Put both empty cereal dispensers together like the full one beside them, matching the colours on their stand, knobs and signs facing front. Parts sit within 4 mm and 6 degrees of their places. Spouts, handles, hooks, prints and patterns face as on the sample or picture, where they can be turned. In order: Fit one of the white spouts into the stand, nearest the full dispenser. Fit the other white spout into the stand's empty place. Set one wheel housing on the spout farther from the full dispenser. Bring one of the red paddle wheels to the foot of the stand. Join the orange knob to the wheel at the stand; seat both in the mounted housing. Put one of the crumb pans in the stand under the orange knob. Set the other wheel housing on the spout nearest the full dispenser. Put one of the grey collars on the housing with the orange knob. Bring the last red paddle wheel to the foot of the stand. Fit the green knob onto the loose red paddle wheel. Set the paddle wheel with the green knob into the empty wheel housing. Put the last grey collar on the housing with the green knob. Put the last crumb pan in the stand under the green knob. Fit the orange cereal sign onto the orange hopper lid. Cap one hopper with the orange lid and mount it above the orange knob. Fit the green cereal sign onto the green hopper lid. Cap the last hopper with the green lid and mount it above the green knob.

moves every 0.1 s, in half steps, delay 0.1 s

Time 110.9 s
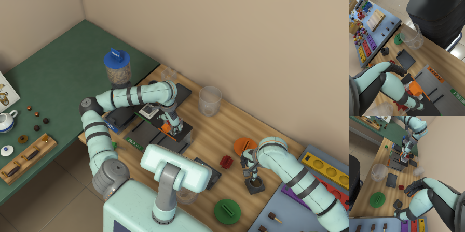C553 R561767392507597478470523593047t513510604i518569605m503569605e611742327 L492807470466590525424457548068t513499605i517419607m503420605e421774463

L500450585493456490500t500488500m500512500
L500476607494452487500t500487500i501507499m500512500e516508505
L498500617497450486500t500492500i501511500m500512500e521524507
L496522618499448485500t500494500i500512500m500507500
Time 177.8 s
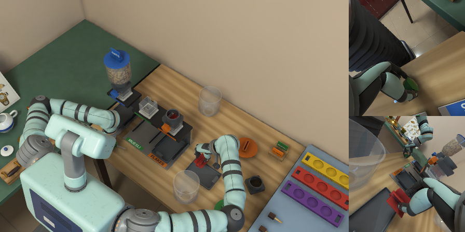C553 R529841447500600500417500556010t514527604i517549605m503548605e547797364 L429859476516588545529453583017t513482604i514440605m505463555e361800487

L507484488499454498500e504500500
Rt501517494m500494498 L507484488499448498500e504502500
L507486488499446498500
L509488487499444498500
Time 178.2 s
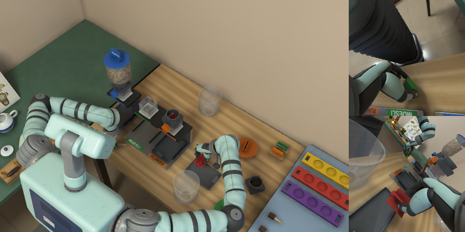C553 R529841447500600500417500556010t514526604i517549605m503548605e547797364 L430856474500588547496453588017t513482604i514440605m505463554e362800487

L508492485501444497500t503480494m500499499
L507494483501446497500
Rt500517494 L505496484501446497500
L504502485501446497500
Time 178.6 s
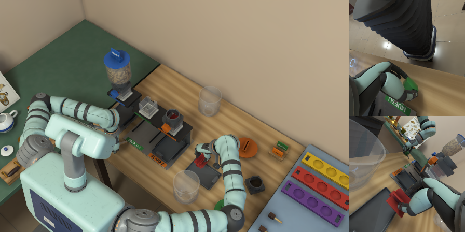C553 R529841447500600500417500556010t514526604i517549605m503548605e547797364 L432855471481588543459453578018t513482604i514440605m505462553e363799487

L502506486501450497500
L502506490501454497500
L503510496499466498500
L505520502500482500500
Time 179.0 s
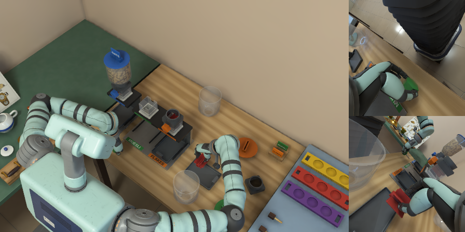C553 R529841447500600500417500556010t514526604i517549605m503548605e547797364 L432857468468589533432454556018t514482604i514440605m505462553e362800487

L504518504
L501506502
hold
Rt499516494
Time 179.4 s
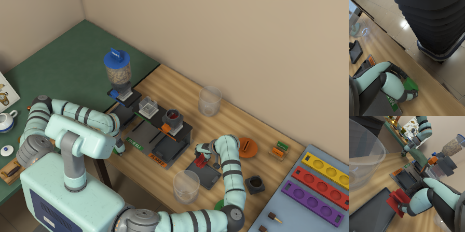C553 R529841447500600500417500556010t514526604i517549605m503548605e547797364 L433860469466588533430453554018t514482604i514440605m505462553e363802486

hold
L499498498500498500500
hold
hold
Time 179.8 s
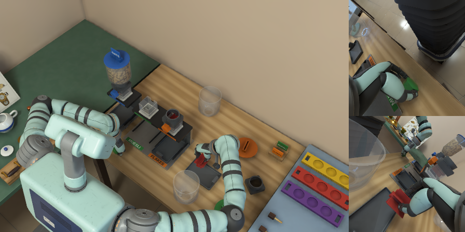C553 R529841447500600500417500556010t513526603i517549605m503548605e547797364 L433860469466588532430453554018t514482604i514440605m505462553e363802486

R491470491
R481440485
R476418478
R470404475
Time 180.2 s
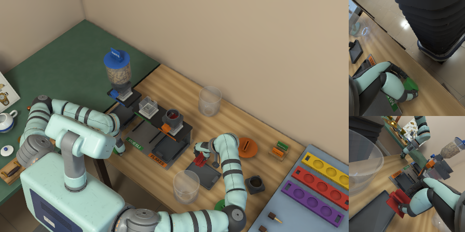C553 R526833445500600500417500556010t513526603i517549605m503548605e548792361 L433860469466588532430453554018t514482604i514440605m505462553e363802486

R466394472
R465388470
R462388468
R461390466
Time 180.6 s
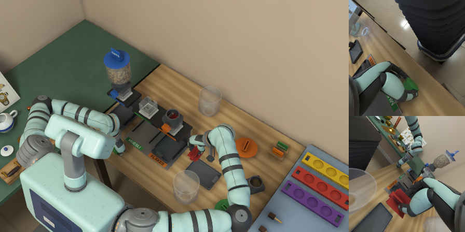C553 R518806438501600500417500556010t513526603i517549605m503548605e550778357 L433860469466588532430453554018t514482604i514440605m505462553e363802486

R460398464
R458410465
R458432465
R462454468
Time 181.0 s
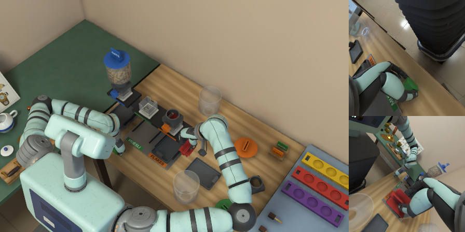C553 R510789431501600500417500556010t513526603i517549605m503548605e550768354 L433860469466588532430453554018t514482604i514440605m505462553e363802486

R476474478 Lt503480495
hold
hold
hold
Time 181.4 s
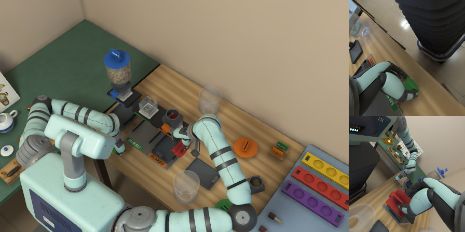C553 R506785428500600500417500556010t513526603i517549605m503548605e550766353 L433860469466588532430453554018t514482604i514441605m505462553e363802486

R481498476499500503500
R464496451
R454496434499502503500
R448496427
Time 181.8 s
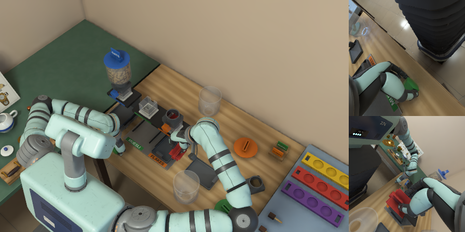C553 R501785421499600500417499556010t513526603i517549605m503548605e550764346 L433860469466588532430453554018t515482605i514441605m505462553e363802486

R453498432497502504500
R462498445
R476498469
hold
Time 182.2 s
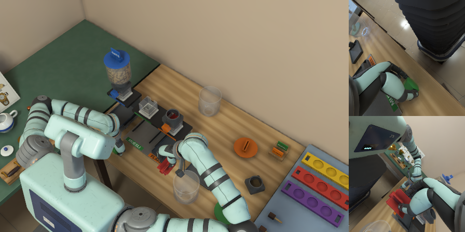C553 R492785408498600499418499558010t513526603i517549605m503548605e548761337 L433860469466588532430453554018t515482605i514441605m505462553e363802486

hold
hold
L505478491500508500500
L510458484500514500500
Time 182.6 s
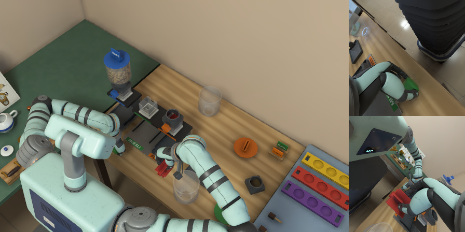C553 R492785408497600498418498557010t513526603i517549605m503548605e548761337 L433860469466588533430453554018t515482605i514441605m505462553e364801487

L512446483498518501500
L513438487497520504500
L514442493499520503500e528474511
L513452496498518501500
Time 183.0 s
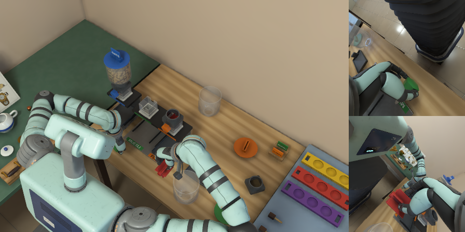C553 R492785408497600498418498557010t513526603i517549605m503548605e548761337 L437847466470588536439453564018t515482605i514441605m505462553e369795490

L505472497
L500490500500502500500
hold
L499498498
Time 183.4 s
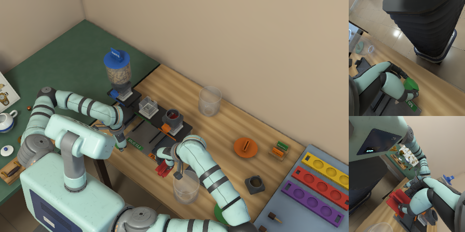C553 R491785408497600498418498557010t513526603i517549605m503548605e548761337 L438843466472588538444453568018t515482605i514441605m505462553e370793490

R498496496 L499496498
R498484496e499492498 L499484498e503474501
R496468496502500499500e498482501 L499466498e501442497
R496454496e496474502 L496454497502500499500e500426491
R496446496502500499500e496468504 L496448497e499426489
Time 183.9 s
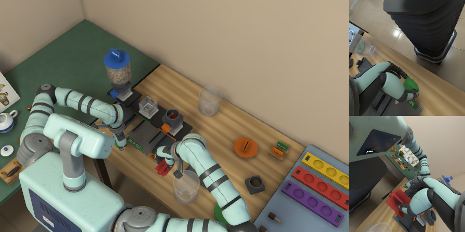C553 R491780407497600499418498557010t513526603i517549605m503548605e548757336 L438838466472588538444453568018t515482605i514441605m505462553e370781490

R496448497e496466504 L499448498e499432489
R500454500e495466503 L500454500e501440488
R502460504e495468503 L500460500e501444488
R502468504e495472503 L497468499498500501500t501480495e501452488
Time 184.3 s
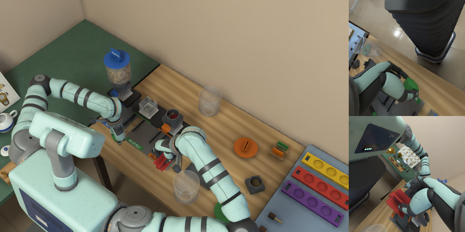C553 R491768407497600500418498558010t513526603i517549605m503548605e546749336 L438826466472588538444453568018t515482605i514441605m505462553e370767487

R500482500498500501500e496482502 L497482499e502466490
Le503486496
Rt499516495i500487495m501493497 L499500498
hold
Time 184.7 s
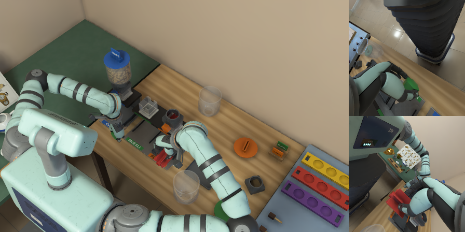C553 R491767407497600499418498558010t513526603i517549605m503548605e546747336 L438825466472588538444453568018t514482605i514441605m505462553e370763486

R498496501
R497496499
R495498512500502500500 L496508497500502500500
R487506537500504500500 L497530499500508500500
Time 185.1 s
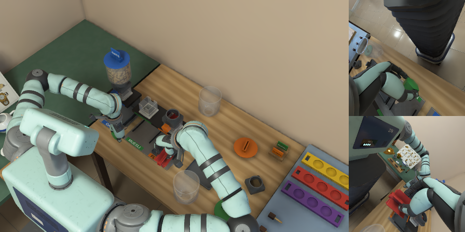C553 R492767408497600499418498558010t511525604i517548605m504548605e546747338 L438825466472588538444453568018t514482605i514441605m505462553e370763486

R483520564500506500500 L500554500502512499500
R479536584500508500500t501517495 L498574501501514497500
R475552590502510499500 L497582499501516497500
R471562590503512501500 L496582497501518497500
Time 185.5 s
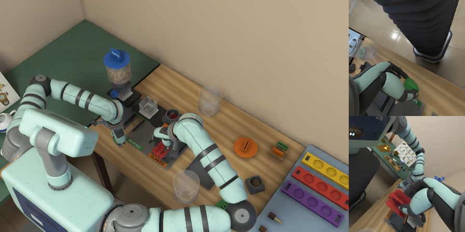C553 R487775426496600498422498562010t511525604i517548605m504548605e546753356 L438842466477588541452453574018t514482605i514441605m505462553e371774484

R471570586503514501500 L496574497503516496500
R469576582502514499500 L496564497503514496500
R469582578503514501500 L502550499501510497500
R468584576503514501500 L508534503
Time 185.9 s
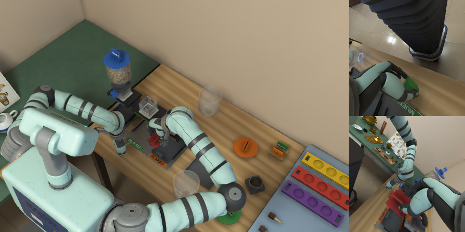C553 R481793445495600498429498570010t511525604i517548605m504548605e540765372 L438857466483588543459454578018t514482605i514441605m505462553e372784481

R468588571503514501500t502517495 L508520503
R466590566503516501500
R464592562503516501500
R465594560503514501500
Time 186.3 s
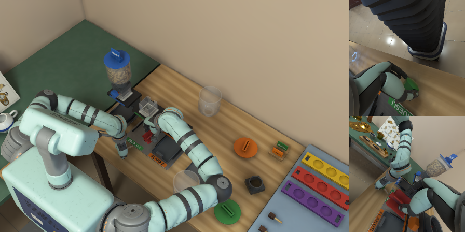C553 R474813461494600499437497577010t512526604i517548605m504548605e531778383 L440860467483588544459454578018t514482605i514441605m505462553e373786480

R467598556502514499500
R467600552502516499500
R470598548503516501500
R476596543503514501500
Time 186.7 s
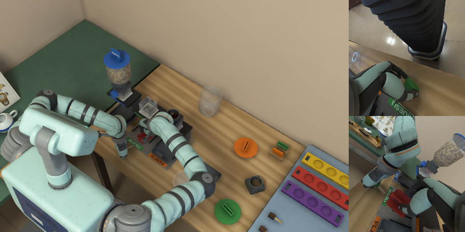C553 R467836473493600499445497584010t512526604i517548605m504548605e518790391 L439860467483588544459454578018t514482605i514441605m505462553e373786480

R482588536503512501500t503517495
R486576527503510501500
R493560517502508499500
R496544506
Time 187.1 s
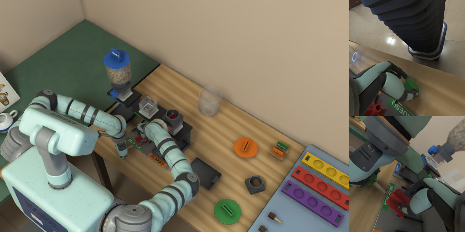C553 R463852480493600500451497587010t513526604i517548605m504548605e507798394 L439860467483588544459454578018t514482605i514441605m505462553e373786480

R500530500
R501516497
R501510497
R501514497
